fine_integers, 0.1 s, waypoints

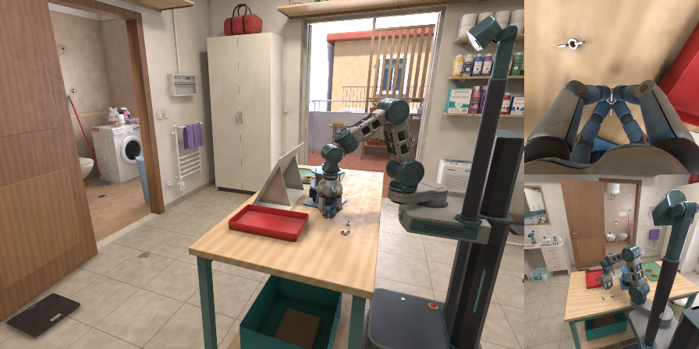R 464 280 58, 0 -1 -100, 89 -45 0, 11, tips 0 -14 157, 14 0 157, 0 16 157, -16 0 157. Base. Camera 291 1434 585, 36 -88 -29, -93 -38 -1
46368,28047,5812,26688,16499,-104,1072,0,-1386,15734,1402,0,15678,0,1586,15663,-1609,0,15723,0,0,0

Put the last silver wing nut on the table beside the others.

46347,28148,2561,26705,16529,30,0,0,-596,15360,336,0,15190,-100,421,15112,-329,0,15041,10,0,-3
